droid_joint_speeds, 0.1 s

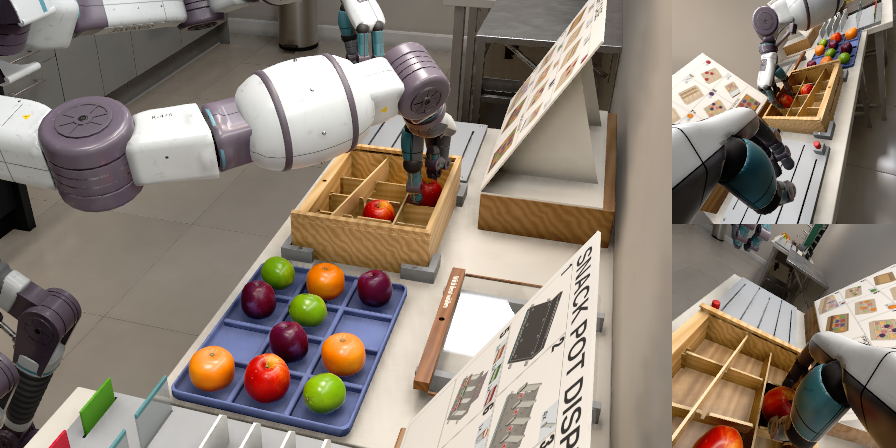R joints 121 4 -75 46 99 -68 -40, 938 169 867, 0 0 -100, 21 98 0, 26, tips 21 25 153, 22 89 154, 9 55 79. L joints 98 69 -41 96 96 -79 -22, 745 436 961, 0 0 -100, -71 71 0, 16, tips 22 -40 153, 34 -76 155, 9 -76 154. Torso joints 272. Base. Camera 1154 -966 1459, -27 82 -50, 95 31 -1

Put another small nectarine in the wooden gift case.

[0.00, 0.01, 0.00, 0.01, 0.00, 0.00, 0.01, 0.80, -0.028, -0.167, 0.018, -0.026, 0.148, 0.014, 0.000, 0.010, 0.001, 0.00, 0.00, 0.00, 0.01, 0.00, 0.00, 0.00, 0.87, 0.000, 0.000, 0.000, 0.000, 0.000, 0.000, 0.000, 0.000, 0.000, 0.000, 0.000, 0.000, 0.00]
